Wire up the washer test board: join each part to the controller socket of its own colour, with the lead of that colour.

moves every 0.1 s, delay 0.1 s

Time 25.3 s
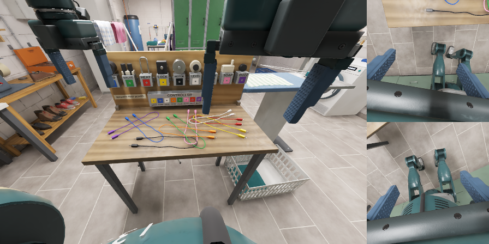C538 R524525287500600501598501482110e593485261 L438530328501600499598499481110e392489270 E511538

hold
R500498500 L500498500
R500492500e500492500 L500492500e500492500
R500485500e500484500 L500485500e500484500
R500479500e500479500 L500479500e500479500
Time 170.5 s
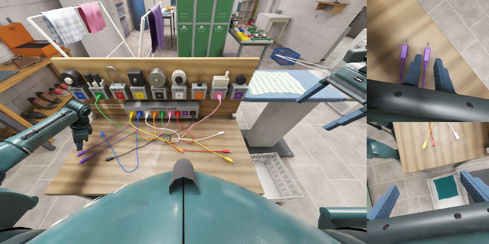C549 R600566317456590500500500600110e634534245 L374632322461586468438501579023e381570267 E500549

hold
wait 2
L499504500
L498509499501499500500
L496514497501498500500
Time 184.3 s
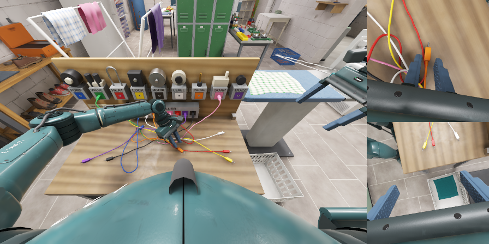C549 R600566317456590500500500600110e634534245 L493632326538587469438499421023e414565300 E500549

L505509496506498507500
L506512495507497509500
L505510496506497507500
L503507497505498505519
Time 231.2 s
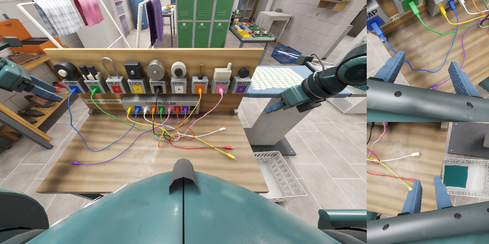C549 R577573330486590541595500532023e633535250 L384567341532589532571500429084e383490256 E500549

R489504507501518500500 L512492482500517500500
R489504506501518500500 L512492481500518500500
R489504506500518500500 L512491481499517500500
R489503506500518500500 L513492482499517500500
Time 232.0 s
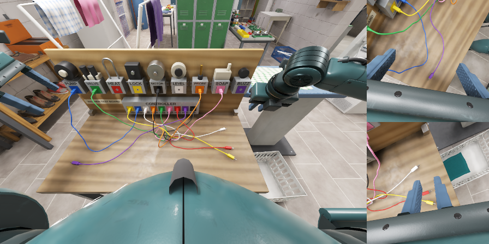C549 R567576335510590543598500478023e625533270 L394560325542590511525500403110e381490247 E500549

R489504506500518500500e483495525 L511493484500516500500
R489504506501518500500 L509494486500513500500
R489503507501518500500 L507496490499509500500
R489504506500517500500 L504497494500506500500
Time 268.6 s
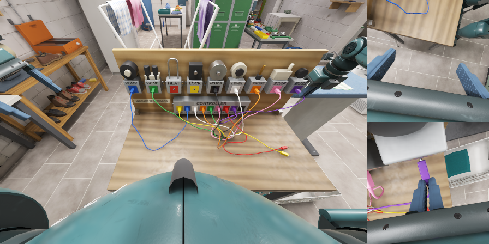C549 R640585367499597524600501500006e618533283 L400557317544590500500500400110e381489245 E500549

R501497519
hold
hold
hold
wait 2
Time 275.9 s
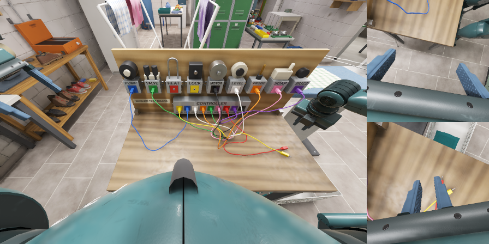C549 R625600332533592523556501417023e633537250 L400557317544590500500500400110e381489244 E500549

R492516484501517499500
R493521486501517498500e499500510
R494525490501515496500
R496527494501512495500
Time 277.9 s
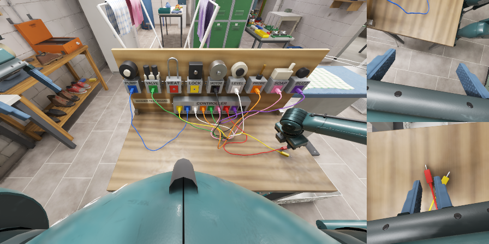C549 R621621323549587509517501401023e629542261 L400557317544590500500500400110e381489244 E500549

R505513501499498499500
R507516502499498500500
R506516501
R504513500
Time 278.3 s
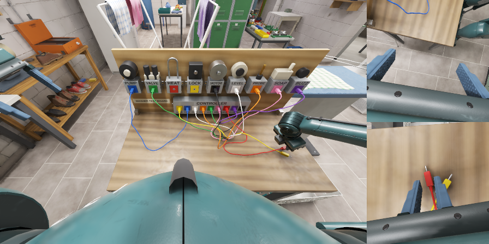C549 R623627324549586509519500402023e629543262 L400557317544590500500500400110e381489244 E500549

R503509500
R502506501
hold
R500501500
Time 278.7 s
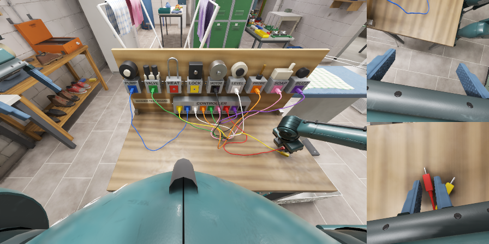C549 R624631324549587509519500402023e628545263 L400557317544590500500500400110e381489244 E500549

R500500500500500500477
hold
hold
hold
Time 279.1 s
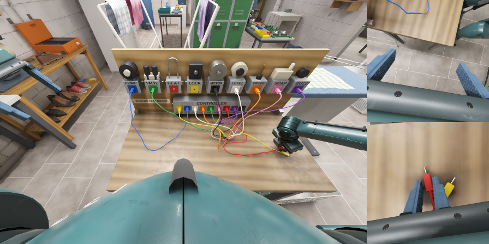C549 R624631324549587509519500402014e628545263 L400557317544590500500500400110e381489244 E500549

hold
hold
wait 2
R500494500
R500487500501499499500
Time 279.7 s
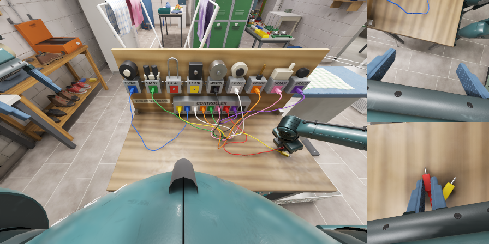C549 R624631324549587509519499402012e628545263 L400557317544590500500500400110e381489244 E500549

R500476500501498499500
R499466500500498498500
R495460501500497498500
R490460503500495498500e503489494
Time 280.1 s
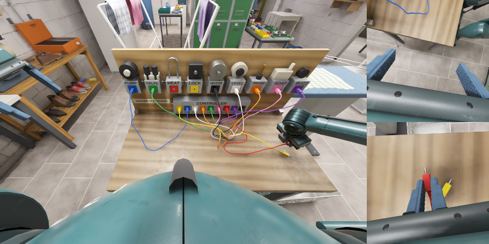C549 R624619324551585511522500402012e630542260 L400557317544590500500500400110e381489244 E500549

R481465505500493498500e500489502
R471473508500491499500
R461481511500489500500
R455487512500488500500
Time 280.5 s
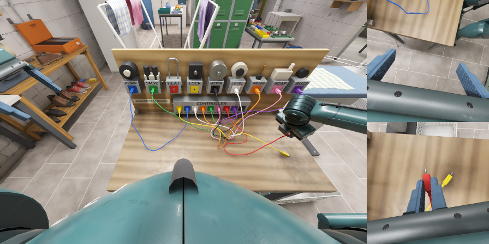C549 R613605327551584518534500406012e630538260 L400557317544590500500500400110e381489244 E500549

R452489512500488500500
R451489512499487501500
R451489512499487501500e484495530
R452489513500487501500e481493531
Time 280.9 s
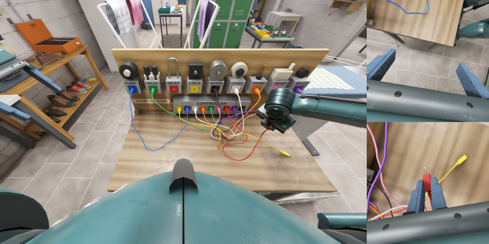C549 R592600332546585527551500414012e625538271 L400557317544590500500500400110e381489244 E500549

R452489513500487500500
R451490513500487501500
R451490513500488501500
R452490512499488500500
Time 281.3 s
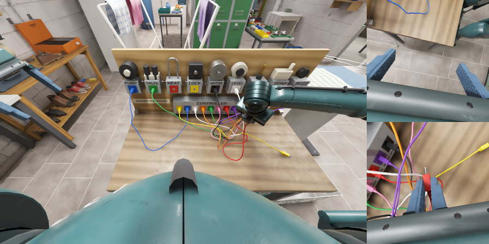C549 R570595338539585535567500426012e616536284 L400557317544590500500500400110e381489244 E500549

R452489512499487500500e472493526
R452489513500487501500e470491524
R452489513500487501500
R451489513500487501500
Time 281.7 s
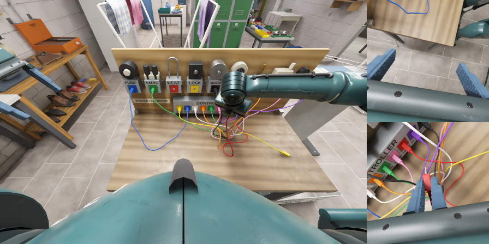C549 R549589343532585541580499440012e603533296 L400556317544590500500500400110e381489244 E500549

R451489513500487501500
R452490512500488500500
R452490512500488500500e466493515
R451491513500487501500e465493513
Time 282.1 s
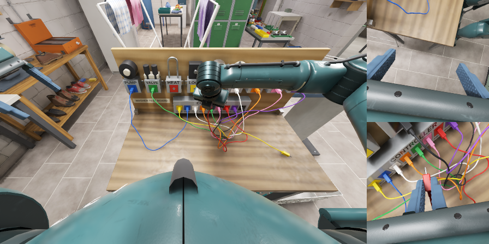C549 R527585349523586546590499456012e589531305 L400556317544590500500500400110e381489244 E500549

R451492513499487501500e464494511
R451493513499487500500
R451493513500487500500
R453495513501487501500
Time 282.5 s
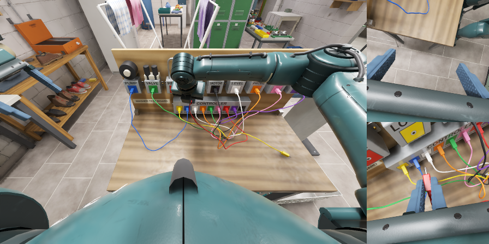C549 R506582355514586548597499475012e573529310 L400557317544590499500499400110e381489244 E500549

R461498515502488501500
R471500517503488500500
R482503518504490500500
R492505516505492500500
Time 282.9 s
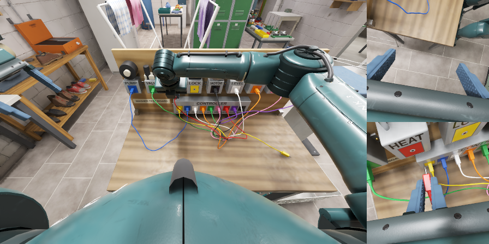C549 R490581362505585553600499493012e560531311 L400557317544590500500500400110e381489244 E500549

R497505512504495500500e500501500
R499503508503497501500e501498500
R500501504e502499500
hold
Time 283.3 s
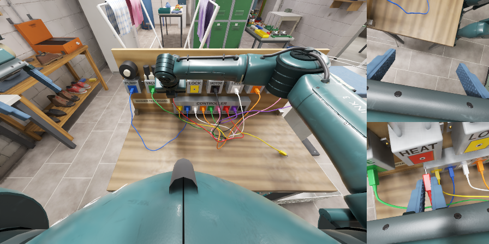C549 R489583366500582558600500500012e559531311 L400557317544590500500500400110e381489244 E500549

hold
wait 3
R500500499
hold
hold
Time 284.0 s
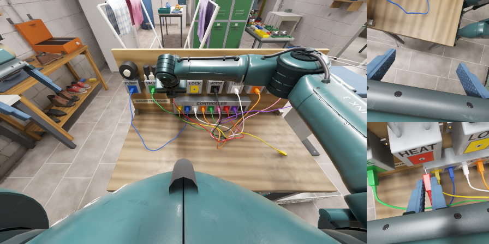C549 R489583366500582558600500500012e559531311 L400557317544590500500500400110e381489244 E500549

hold
R499500501
R499500504
R499500505
R499500505
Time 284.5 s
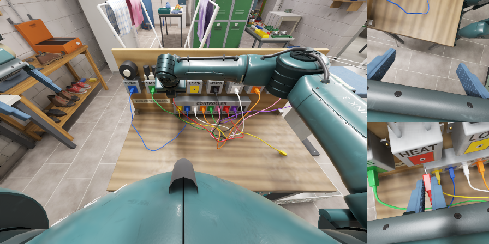C549 R489583367500582558600500499012e559532311 L400557317544590500500500400110e381489244 E500549

R499500505
R500500506
R500500506
R500500506
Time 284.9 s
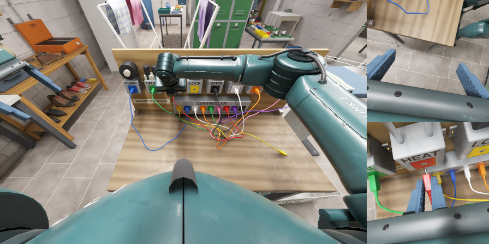C549 R488583369500582557600500500012e558532311 L400557317544590500500500400110e381489244 E500549

R500500506
R500500506
R500500507
R500500508
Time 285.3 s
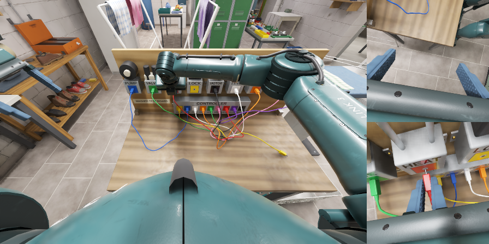C549 R488583372500582557600500499012e557532312 L400557317544590500500500400110e381489244 E500549

R500501510
R500501509
R501501511
R501501513
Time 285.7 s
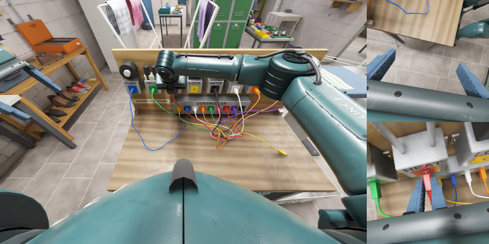C549 R488583373501582557600500499012e556533312 L400557317544590500500500400110e381489244 E500549

R500501515
R500501516502500500500
R500502502500500500500
R500501502501500501500
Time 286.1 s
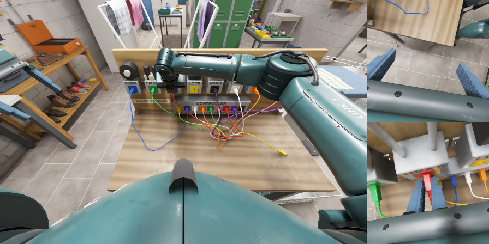C549 R488583375501583556600499499012e554533312 L400557317544590500500500400110e381489245 E500549

hold
hold
R499501503501500500500
hold
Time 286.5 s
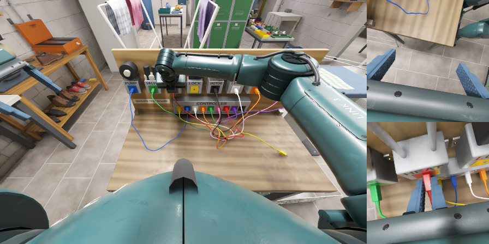C549 R488583374501583556600500499012e556533312 L400557317544590500500500400110e381489244 E500549

hold
R500501501501499500500
R500501499
R500501498
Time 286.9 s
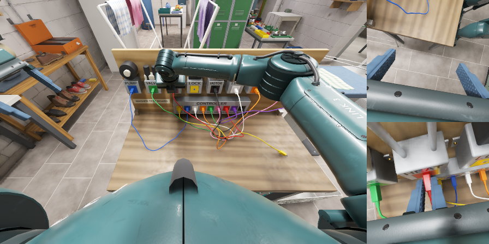C549 R488583374501582557600499499012e556533312 L400557317544590500500500400110e381489244 E500549

hold
R499500498500500500500
hold
R500500498500500500511
hold
